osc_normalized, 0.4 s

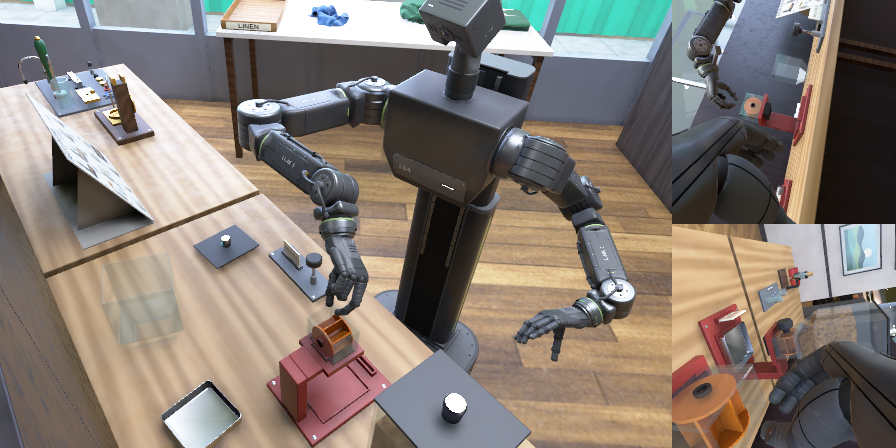R 563 72 249, 59 0 -81, 14 98 10, 14, tips 13 26 104, 20 53 105, 6 53 106, -8 34 55, -18 33 50. L 227 374 39, 72 -3 -69, -41 80 -45, 81, tips 13 10 103, 18 -89 104, 3 -90 105, -11 -90 102, -24 -88 86. Camera 998 377 880, -62 -45 -64, -62 78 5

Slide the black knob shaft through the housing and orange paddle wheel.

[-0.001, 0.002, 0.003, 0.000, 0.000, 0.000, 0.65, 0.000, 0.000, 0.000, 0.000, 0.000, 0.000, 0.000, 0.000, 0.000, 0.000, 0.000, 0.000, 0.000, 0.000, 0.000, 0.000, 0.000, 0.000, 0.000, 0.000, 0.000, -1.00, 0.000, 0.000, 0.000, 0.000, 0.000, 0.000, 0.000, 0.000, 0.000, 0.000, 0.000, 0.000, 0.000, 0.000, 0.000]
